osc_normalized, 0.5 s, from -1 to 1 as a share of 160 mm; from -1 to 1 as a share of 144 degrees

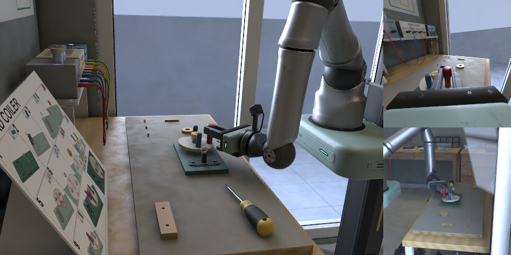R 441 31 90, 50 -87 -2, -87 -50 2, 19. Base. Camera 705 972 429, -20 -92 -32, -98 20 3

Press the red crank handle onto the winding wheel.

[0.003, -0.002, 0.072, 0.000, 0.000, 0.000, 0.99, 0.000, 0.000, 0.000]
